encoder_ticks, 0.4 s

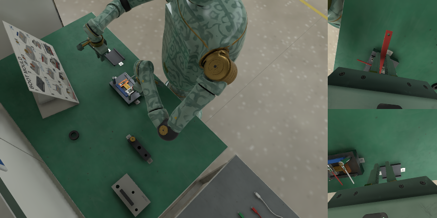R joints 45 34 -47 105 104 -136 -104, 440 -199 112, -1 0 -100, 43 -90 0, 18. L joints 53 24 -82 123 97 -127 84, 287 56 86, -1 1 -100, 80 59 0, 13. Torso joints 373. Base. Camera 495 605 1162, -23 -36 -90, -93 35 10
2562,2434,1511,3241,3232,500,861,18,2655,2318,1113,3445,3157,602,3006,13,373,0,0,2048

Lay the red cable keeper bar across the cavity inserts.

2562,2434,1511,3242,3233,500,862,18,2666,2136,1120,3270,3157,581,2865,0,372,0,0,2048
